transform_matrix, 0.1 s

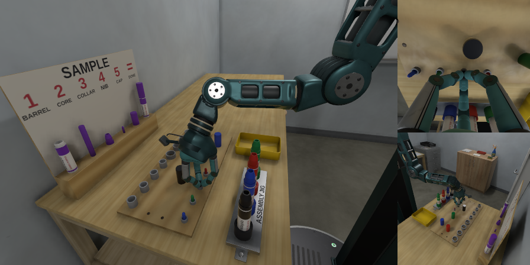R 450 167 28, 0 0 -100, -45 -89 0, 4, tips 0 -10 153, 9 5 153, -9 5 153. Base. Camera 289 520 406, 35 -79 -50, -93 -36 -6
matrix: 0.893 -0.449 0.000 0.450 -0.449 -0.893 -0.001 0.167 0.001 0.001 -1.000 0.028; gripper: 0.004; thumb: 0.000 -0.010 0.153; index: 0.009 0.005 0.153; middle: -0.009 0.005 0.153
base: 0.000 0.000 0.000

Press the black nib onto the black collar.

matrix: 0.893 -0.449 0.000 0.450 -0.449 -0.893 -0.001 0.167 0.000 0.001 -1.000 0.029; gripper: 0.010; thumb: 0.000 0.010 0.140; index: -0.016 -0.009 0.134; middle: 0.015 -0.009 0.135
